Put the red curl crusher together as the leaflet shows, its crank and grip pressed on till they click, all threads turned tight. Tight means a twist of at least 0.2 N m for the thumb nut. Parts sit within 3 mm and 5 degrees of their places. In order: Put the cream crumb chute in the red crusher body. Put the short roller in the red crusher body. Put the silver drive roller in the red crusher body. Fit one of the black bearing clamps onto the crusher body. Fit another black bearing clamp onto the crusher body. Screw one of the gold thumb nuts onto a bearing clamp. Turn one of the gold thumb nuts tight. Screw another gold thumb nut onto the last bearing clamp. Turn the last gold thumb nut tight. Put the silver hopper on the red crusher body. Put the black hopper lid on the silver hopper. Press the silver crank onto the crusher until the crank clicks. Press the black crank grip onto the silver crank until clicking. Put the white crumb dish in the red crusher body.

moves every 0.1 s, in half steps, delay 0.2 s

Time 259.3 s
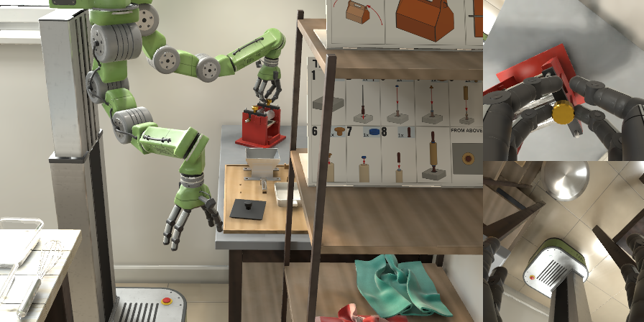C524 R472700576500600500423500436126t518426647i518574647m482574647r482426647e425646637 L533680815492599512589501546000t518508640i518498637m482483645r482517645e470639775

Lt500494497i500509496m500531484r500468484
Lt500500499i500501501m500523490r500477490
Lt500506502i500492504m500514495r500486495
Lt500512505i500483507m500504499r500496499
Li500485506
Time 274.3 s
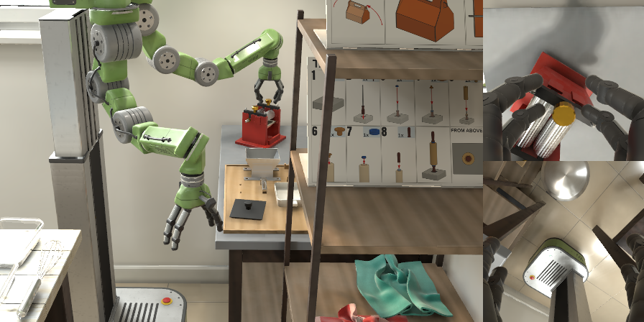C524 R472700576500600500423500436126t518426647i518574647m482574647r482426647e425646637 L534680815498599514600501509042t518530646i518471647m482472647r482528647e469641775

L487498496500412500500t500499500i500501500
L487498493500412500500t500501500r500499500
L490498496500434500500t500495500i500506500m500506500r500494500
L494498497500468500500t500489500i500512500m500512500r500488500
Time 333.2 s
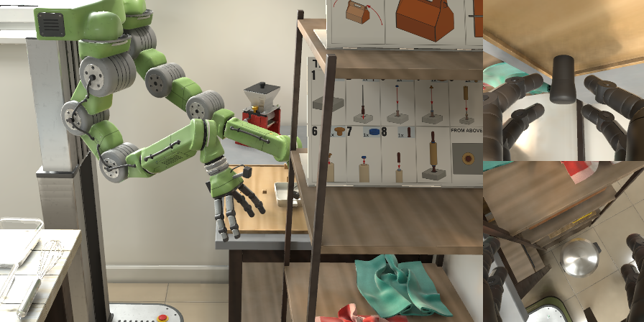C524 R505688570543587475453498412126t518426647i518574647m482574647r482426647e418668620 L577710620562570464551500586042t518529647i518471647m482471647r482529647e475647683

hold
hold
L496496501
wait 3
Lt500494500i500506500m500506500r500494500
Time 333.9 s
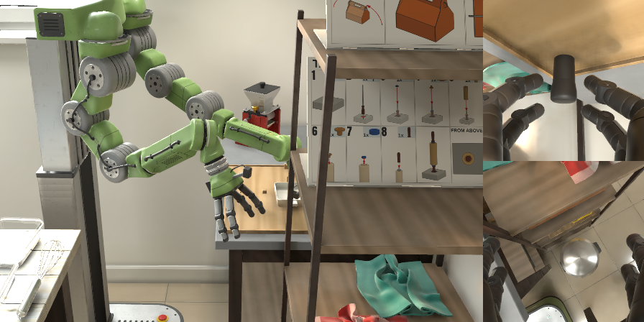C524 R505688570543587475453498412126t518426647i518574647m482574647r482426647e418668620 L577709620562570464551500586042t518529647i518471647m482471647r482529647e474647683

L497496503t500488500i500512500m500512500r500488500
L497494503t500487500i500513500m500512500r500488500
Li500512500m500512500r500489500
Lt500496498i500506498m500506498r500494498
Lt500493497i500511495m500508496r500492496
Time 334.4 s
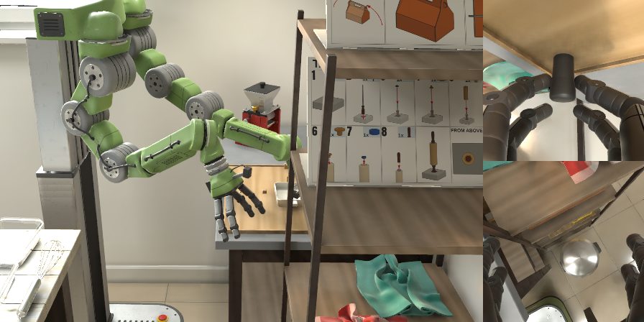C524 R505688570543587475453498412126t518426647i518574647m482574647r482426647e418668620 L577709620562570463551500586019t518517647i518481648m482483647r482516647e474648683

Lt500489495i500515492m500511494r500489494
Li500515494m500508496r500491496
Lt500488496i500515495m500506498r500493498
Lr500496499
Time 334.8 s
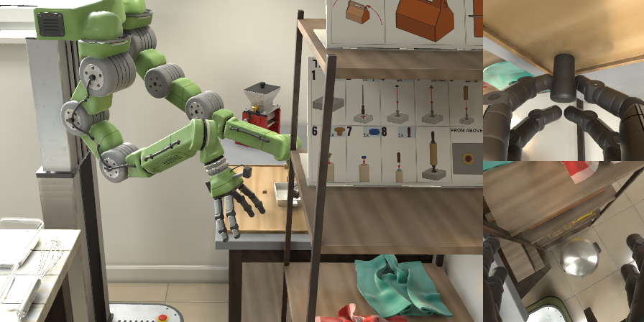C524 R505688570543587475453498412126t518426647i518574647m482574647r482426647e418668620 L577709620562570464551500586017t518516646i518483646m482493642r482507642e474647683

Li500516494e500508500
hold
L496482504
L496454504497498500500
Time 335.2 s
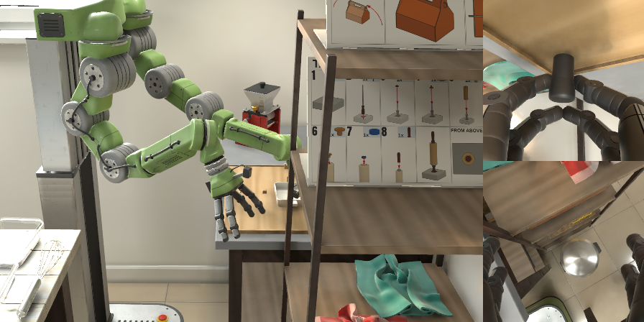C524 R505688570543587475453498412126t518426647i518574647m482574647r482426647e418669620 L577709620562570464551500586017t518515647i518482647m482493643r482506643e474649684

Re501498499 L486446523490484507500e480526514
L474452544482466519500e473534522
L464466563476452524500e466538529
L461472571472446523500e465536530
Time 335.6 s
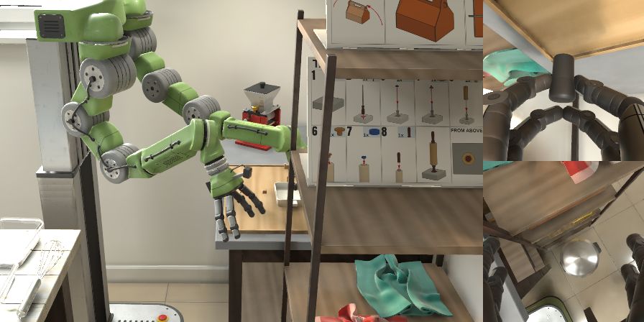C524 R505688570543587475453498412126t518426647i518574647m482574647r482426647e418668620 L574700624561571466541508591017t518515647i518482647m482493643r482506643e470654687

L457482576469444523500e465540533
L457486576469446523500e467534532
L457490578468444522500e467530534
L457490578468444519500
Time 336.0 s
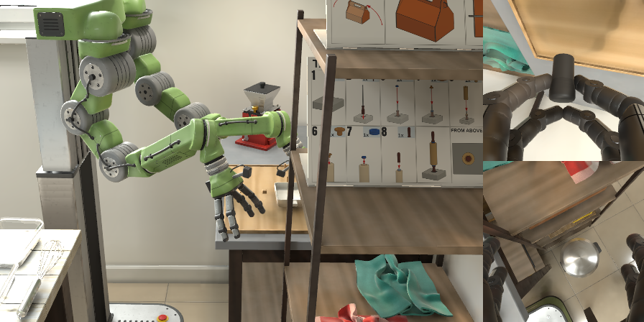C524 R505688570543587475453498412126t518426647i518574647m482574647r482426647e418668620 L566696639561575474502531595017t518515647i518482647m482493643r482506643e462662694

L456492577466444517500
L457494578466444517500
L457496578465444516500
L457498578465444513500
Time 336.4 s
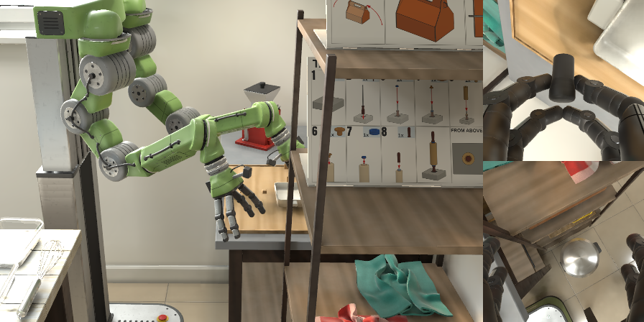C524 R505688570543587475453498412126t518426647i518574647m482574647r482426647e417667620 L558694655560577480462550578017t518515647i518482647m482493643r482506643e454668701

L456500580466444512500
L456502580465444510500
L457506578465444510500
L457508578465444510500
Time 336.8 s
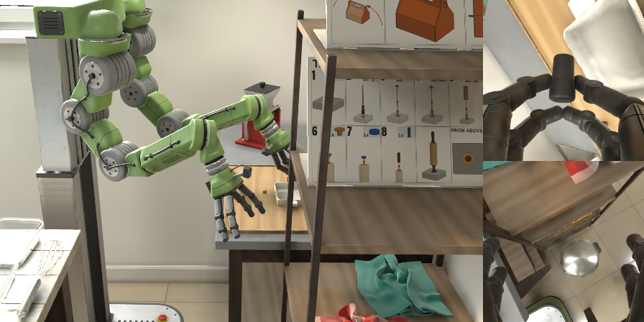C524 R505688570543587475453498412126t518426647i518574647m482574647r482426647e417667620 L549694671561578484433561543017t518515647i518482647m482493643r482506643e445672709

L457508578466442509500
L456510577466442506500
L456512577468442505500
L456512577469442506500
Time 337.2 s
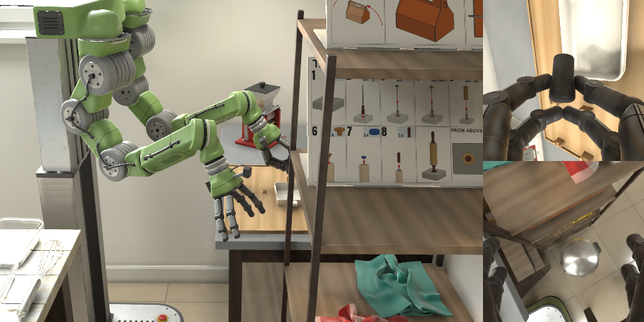C524 R505688570543587475453498412126t518426647i518574647m482574647r482426647e417667620 L541696687561578489421562497017t518515647i518482647m482493643r482506643e434675716

L457510576470442505500
L457512576472440503500
L457512576473440502500
L459510574473440502500
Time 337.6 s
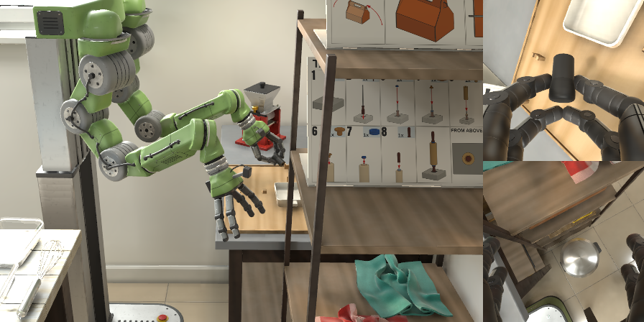C524 R505688570543587475453498412126t518426647i518574647m482574647r482426647e418667620 L533698703562579497430553453017t518515647i518482647m482493643r482506643e423677720

L457512573475440500500
L457514573477438498500
L459516571479438496500
L460516570480436495500
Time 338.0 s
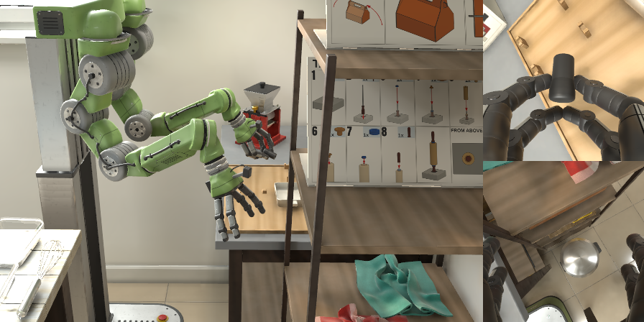C524 R505688570543587475453498412126t518426647i518574647m482574647r482426647e418667620 L524701719560579508458541419017t518515647i518482647m482493643r482506643e414677722

L460516570482436493500
L460518570484436493500
L460518567486438492500
L460520567486436489500
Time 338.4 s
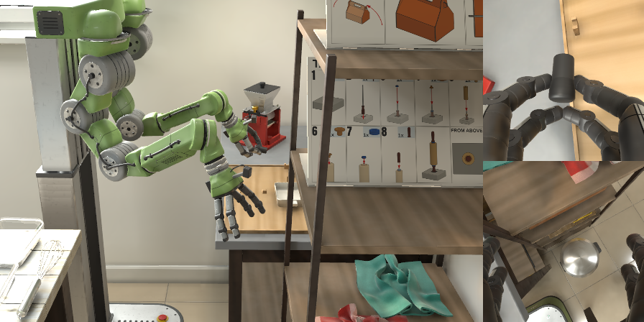C524 R505688570543587475453498412126t518426647i518574647m482574647r482426647e418667620 L516705734556579524500529404017t518515647i518482647m482493643r482506643e407676722

L460520567487436487500
L463520567490436485500
L463520567491436483500
L461522566493438482500e490510496
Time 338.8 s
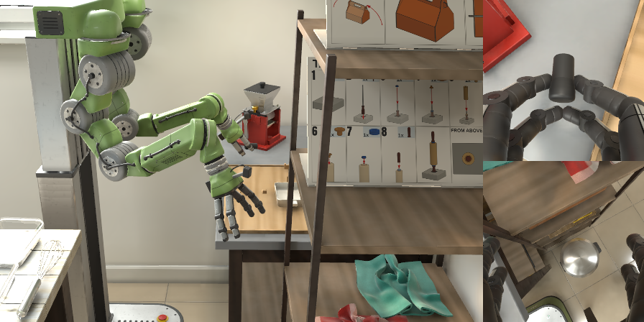C524 R505688570543587475453498412126t518426647i518574647m482574647r482426647e418667620 L509709748549578540544517412017t518515647i518482647m482493643r482506643e403676721

L464518560495442482500e493514496
L468516553498450482500e494512497
L477510541498462484500
L485508527500474489500
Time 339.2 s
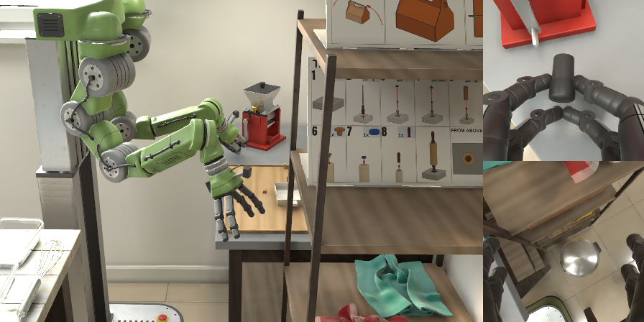C524 R505688570543587475453498412126t518426647i518574647m482574647r482426647e418668620 L502712761540574555577506437017t518515647i518482647m482493643r482506643e401678721

L492504514501486493500
hold
hold
hold
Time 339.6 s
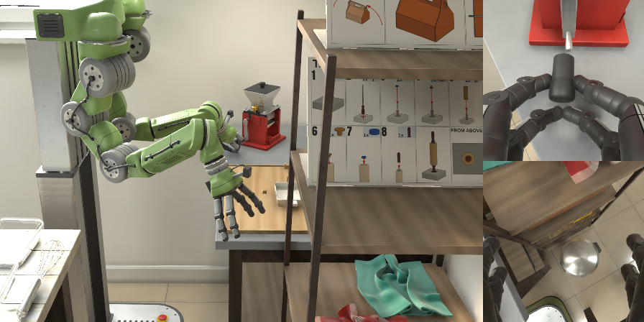C524 R505688570543587475453498412126t518426647i518574647m482574647r482426647e418668620 L500714765537572559585501447017t518515647i518482647m482493643r482506643e400679720

hold
hold
hold
L500500500
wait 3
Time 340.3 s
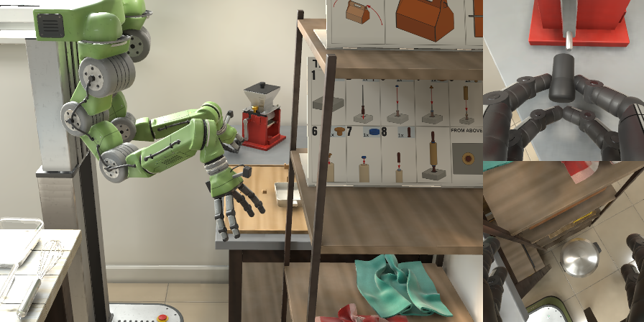C524 R505688570543587475453498412126t518426647i518574647m482574647r482426647e418668620 L500714765537572559584501446017t518515647i518482647m482493643r482506643e401679720

L503500503500498500500
L509500506500496500500
L511500505
L511500505501498499500
L507500504
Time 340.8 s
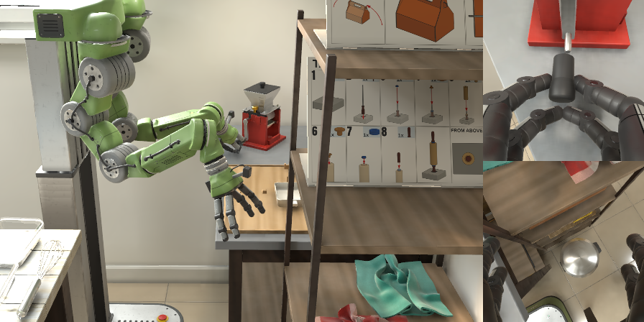C524 R505688570543587475453498412126t518426647i518574647m482574647r482426647e418668620 L501714766536572560585501448017t518515647i518482647m482493643r482506643e403679721

hold
hold
hold
L500498503t501481491i500528487m500516492r500485492
L503498506500498500500t501470482i500543473m500529480r500471480
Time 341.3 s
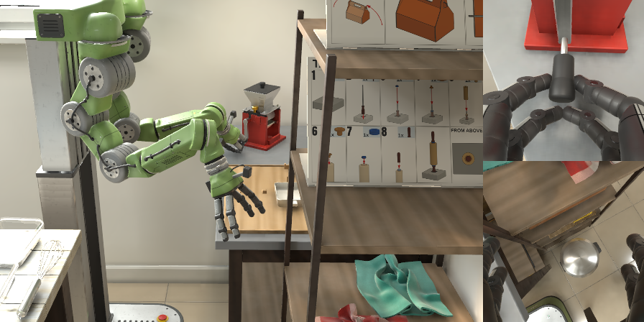C524 R505688570543587475453498412126t518426647i518574647m482574647r482426647e418668620 L502714766536571560586501448017t518515647i518482647m482493643r482506643e404679721

L506498511t500466479i500547467m500534475r500466475
L509498514i500548467r500466475
L507500515t500467479i500549465m500535473r500465473
L510500518t501466478i500550463m500536471r500464471
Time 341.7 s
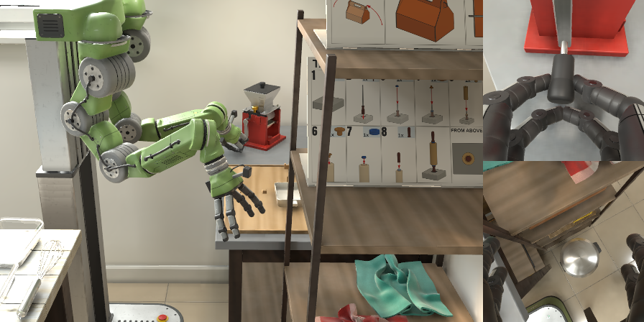C524 R505688570543587475453498412126t518426647i518574647m482574647r482426647e418668620 L503714768535571561586501449014t518513645i518483646m482495642r482504642e406679721

L506500514t500476484i500537471m500537471
Lt500478487i500534476m500533476r500467476
Lt500509506i500493505m500493505r500508505
Lt500502502i500505500m500504500r500496500
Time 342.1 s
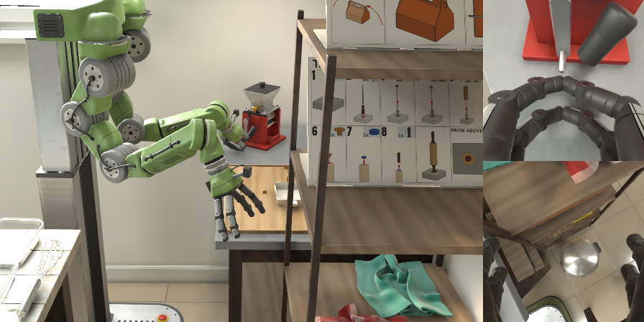C524 R505688570543587475453498412126t518426647i518574647m482574647r482426647e418668620 L505714770535571561586501449000t518504641i518495642m482495642r482504642e408680721

Lt500490495i500520490m500520490r500481490
Lt500504502i500495502m500495502r500505502
L499500501
Lt500505502i500492502m500493502r500507502
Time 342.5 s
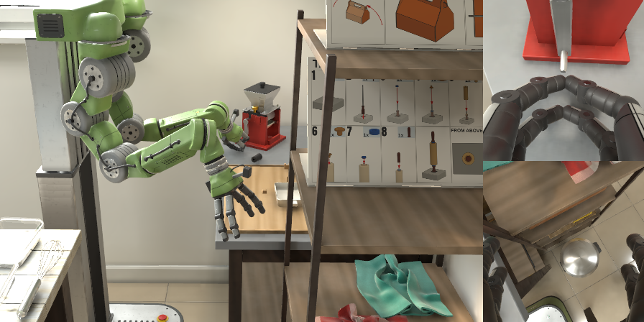C524 R505688570543587475453498412126t518426647i518574647m482574647r482426647e418668620 L505714770535571561586501449000t518508645i518495644m482494644r482506644e408680721

Li500496501m500497501r500503501
Lt500501500
L494492494500502503500
L488484483503508508500
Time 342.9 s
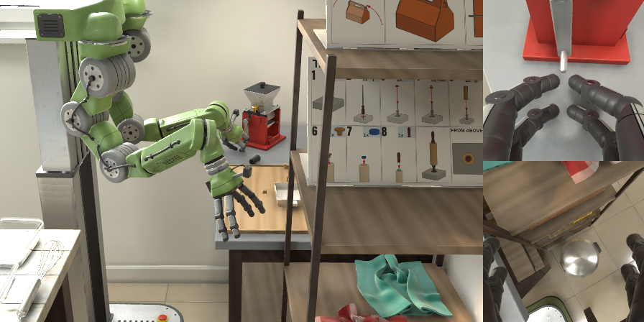C524 R505688570543587475453498412126t518426647i518574647m482574647r482426647e418668620 L505714770535571561586501449008t518512647i518488646m482488646r482512646e408680721

L487480479506520517500t500506500i500494500m500494500r500506500
L491484486510534530500t500512500i500488500m500488500r500512500
L494490492513544538500t500515500i500484500m500484500r500516500
L497492494515548542500
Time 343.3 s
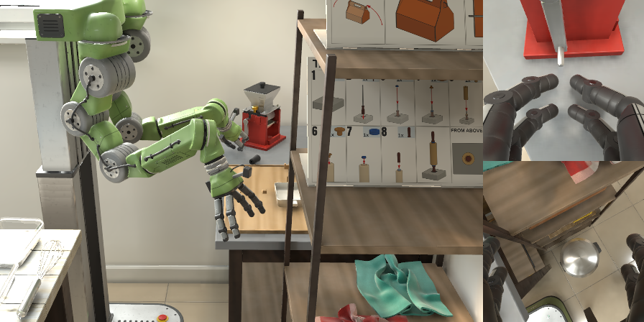C524 R505688570543587475453498412126t518426647i518574647m482574647r482426647e418668620 L503711767534573559578514438019t518518647i518483646m482483646r482517646e406679721

L499490496513548541500
L501490496513550541500
L501490496513550541500
L501490496513550541500
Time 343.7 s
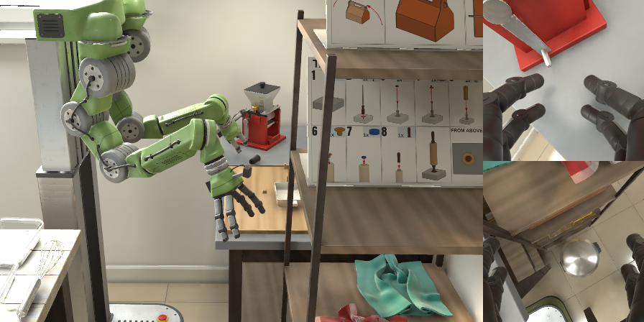C524 R505688570543587475453498412126t518426647i518574647m482574647r482426647e418668620 L503709766532577556545540420041t518529647i518471646m482471646r482529646e408678721

L503490497513550538500
L504492496512552537500
L504494496510552538500
L506494494512552537500
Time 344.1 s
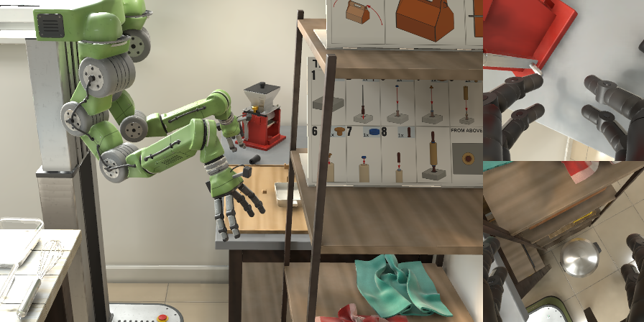C524 R505688570543587475453498412126t518426647i518574647m482574647r482426647e418668620 L504708765530580552501554416042t518529647i518471646m482471646r482529646e411677721

L507494496510554535500
L506496494510554535500
L507496496510554535500
L507496496510554535500
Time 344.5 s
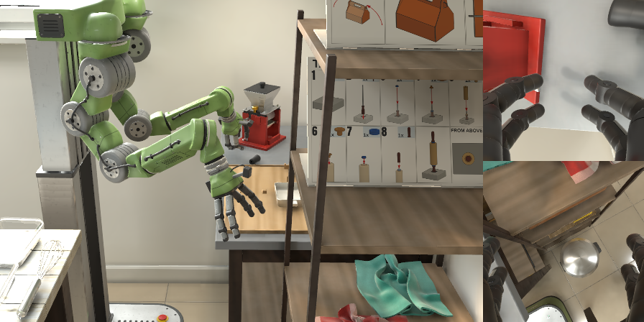C524 R505688570543587475453498412126t518426647i518574647m482574647r482426647e418668620 L505707763528583548456555429042t518529647i518471646m482471646r482529646e415676722

L507496496509556534500
L506496494508556532500
L506496494509556531500
L506498494509556531500
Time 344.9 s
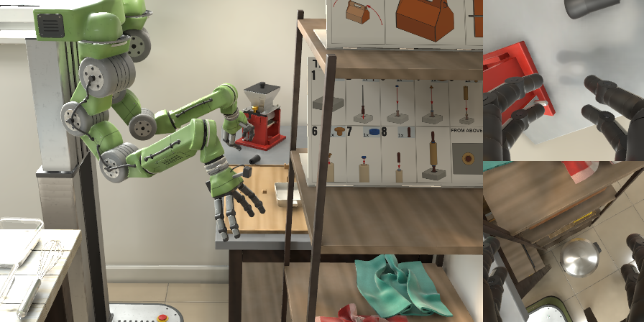C524 R505688570543587475453498412126t518426647i518574647m482574647r482426647e418668620 L507707762525586543421544458042t518529647i518471646m482471646r482529646e419676722

L507498493509558531500
L508498494508558530500
L507498496508558530500
L506498494506558528500
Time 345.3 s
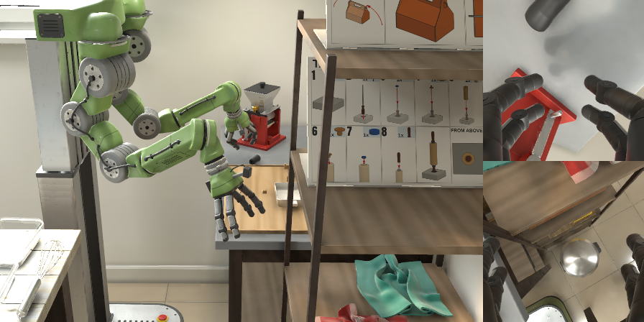C524 R505688570543587475453498412126t518426647i518574647m482574647r482426647e418668620 L509707761523589539403526497042t518529647i518471646m482471646r482529646e422675723

L506496494506558528500e520502503
L506498494506558528500e521502504
Re501500499 L507498496506560525500e521502504
L508498494505560524500
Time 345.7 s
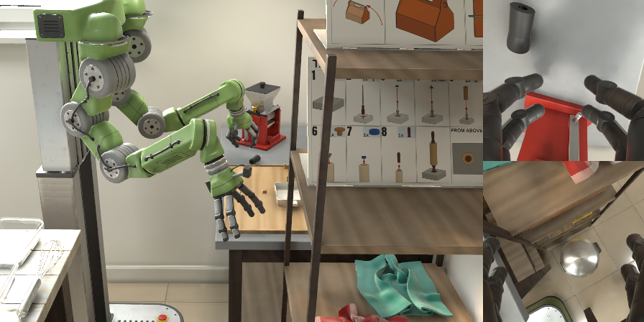C524 R505688570543587475453498412126t518426647i518574647m482574647r482426647e418669620 L510706759520592535408505538042t518529647i518471646m482471646r482529646e427675724

L506498494505560524500
L506498494505560524500
L507498496505560524500
L508498494503560523500
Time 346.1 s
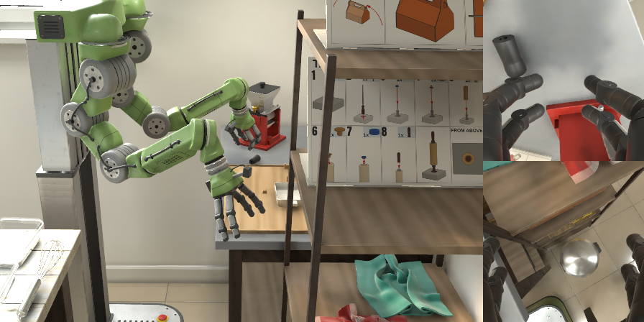C524 R505688570543587475453498412126t518426647i518574647m482574647r482426647e418668620 L512706758518594530433489573042t518529647i518471646m482471646r482529646e430675725

L506498494503560523500
L506498494503562520500
L506500494503562520500
L508500494503562520500
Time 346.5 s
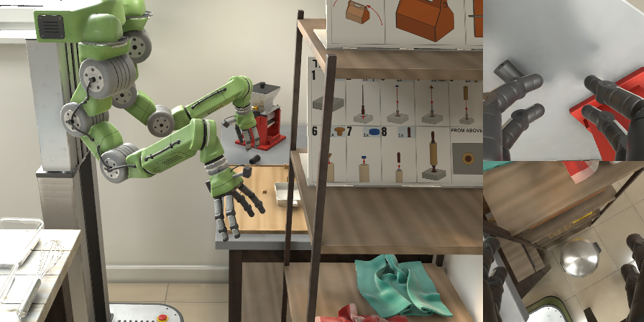C524 R505688570543587475453498412126t518426647i518574647m482574647r482426647e418668620 L514706757515595526472479594042t518529647i518471646m482471646r482529646e434674726

L508498494500562520500
L507498496500562517500
L506498494500564517500
L506498494500564517500
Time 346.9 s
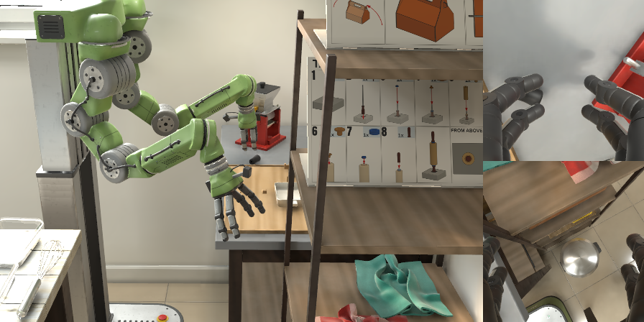C524 R505688570543587475453498412126t518426647i518574647m482574647r482426647e418668620 L515706755512597521519477596042t518529647i518471646m482471646r482529646e438673727

L507498493499564516500
L508498494500562514500
L506498494499562513500
L506498494499564513500
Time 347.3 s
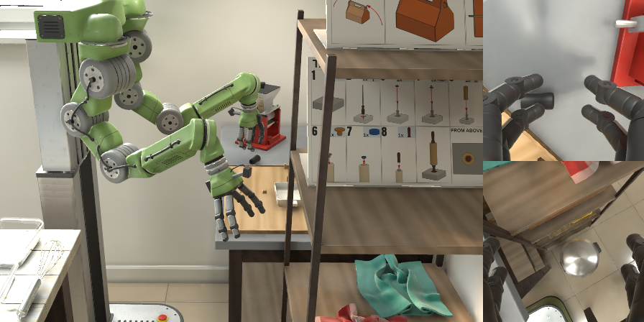C524 R505688570543587475453498412126t518426647i518574647m482574647r482426647e418668620 L517706754509598516561482577042t518529647i518471646m482471646r482529646e441672728

L506500494499564513500
L507498496497564511500
L506498494496564510500
L508498494496564510500
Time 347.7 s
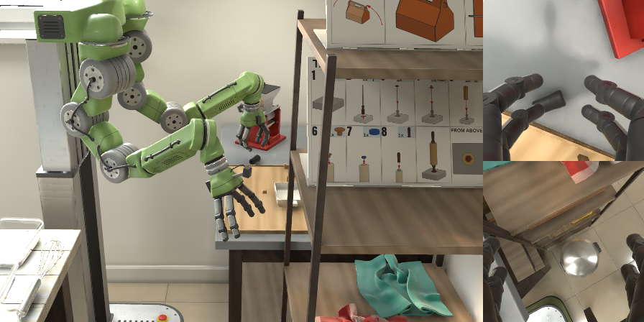C524 R505688570543587475453498412126t518426647i518574647m482574647r482426647e418668620 L519706753506599512590489541042t518529647i518471646m482471646r482529646e444672729

L507500493497564509500
L506498494496564507500
L506498494496564507500
L507498496496566507500
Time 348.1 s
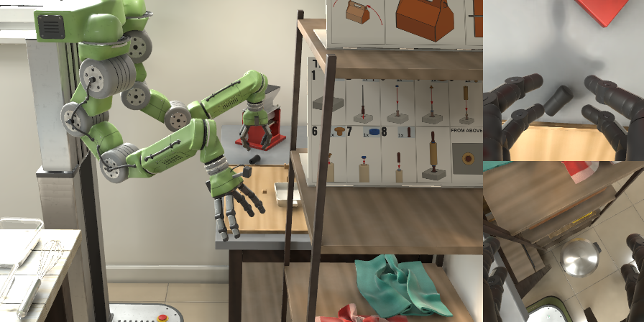C524 R505688570543587475453498412126t518426647i518574647m482574647r482426647e418668620 L520706751504600506600496497042t518529647i518471646m482471646r482529646e448671730

L507500496494562506500
L506498494494554503500
L504498496496542501500
L501498496497530503500
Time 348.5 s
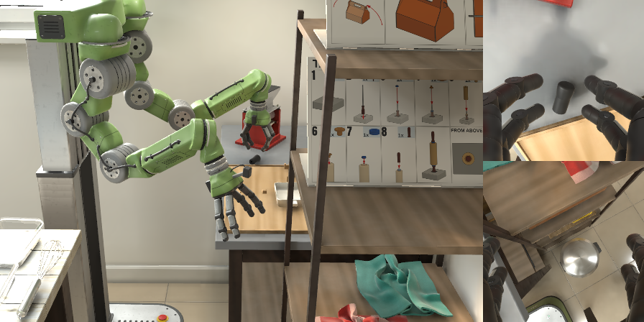C524 R505688570543587475453498412126t518426647i518574647m482574647r482426647e418668620 L522706750501600502589500455042t518529647i518471646m482471646r482529646e451670731

L500498500499518501500
L499498499
hold
hold
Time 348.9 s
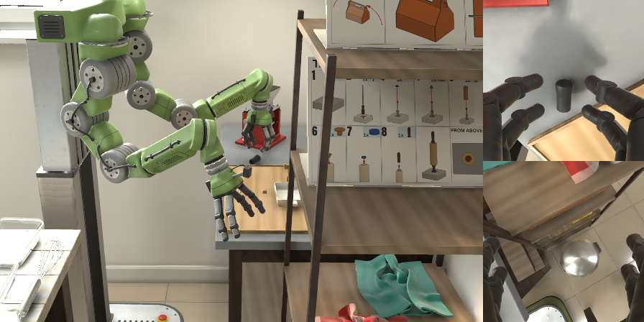C524 R505688570543587475453498412126t518426647i518574647m482574647r482426647e418668620 L523706749500600500581500442042t518529647i518471646m482471646r482529646e452670731

hold
L497516497t500499500i500501500m500501500r500499500
L496532496501498499500t500491498i500513497m500513497r500487497
L496540496t500498500i500502500m500502500r500498500
L497538497501498499500t500492499i500511498m500510498r500490498
